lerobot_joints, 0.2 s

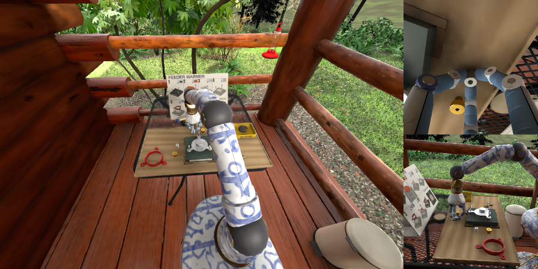R joints -7 47 2 68 -2 64 24, 636 77 761, 1 -1 -100, 96 -26 1, 16, tips 0 -15 147, 14 8 147, -15 8 147. Torso joints 353. Camera 19 137 1378, 67 -12 -73, -18 -98 0
{"j1.pos": -6.9, "j2.pos": 46.8, "j3.pos": 1.8, "j4.pos": 68.3, "j5.pos": -2.2, "j6.pos": 64.3, "j7.pos": 24.4, "grip.pos": 11, "thumb_x.pos": 0.0, "thumb_y.pos": -15.2, "thumb_z.pos": 147.0, "index_x.pos": 13.5, "index_y.pos": 7.8, "index_z.pos": 147.0, "middle_x.pos": -14.5, "middle_y.pos": 8.5, "middle_z.pos": 146.6, "t1.pos": 353.1}

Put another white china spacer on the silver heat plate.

{"j1.pos": -6.9, "j2.pos": 46.7, "j3.pos": 1.8, "j4.pos": 68.2, "j5.pos": -2.2, "j6.pos": 64.5, "j7.pos": 24.4, "grip.pos": 0, "thumb_x.pos": 0.0, "thumb_y.pos": -11.2, "thumb_z.pos": 145.0, "index_x.pos": 7.5, "index_y.pos": 3.8, "index_z.pos": 144.1, "middle_x.pos": -9.5, "middle_y.pos": 5.5, "middle_z.pos": 144.6, "t1.pos": 353.2}
